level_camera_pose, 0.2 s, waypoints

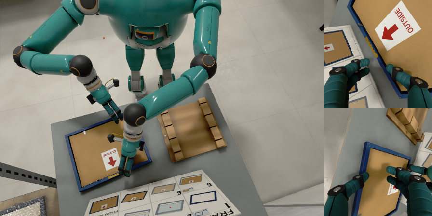R -167 800 329, 38 82 -42, 55 -57 -62, 36, tips 0 -27 146, 12 26 147, -12 26 147. L -105 815 139, -15 84 -51, 24 54 81, 35, tips 0 26 145, 12 -26 146, -12 -26 146. Camera 858, 2 91 42, 100 -2 0
R458700332538582458555443438036t500500500i500500500m500500500 L474704285485584449524554581035t500500500i500500500m500500500

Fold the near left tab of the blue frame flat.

R459702330538582458555443438036 L474705285485585449524553581047t500512502
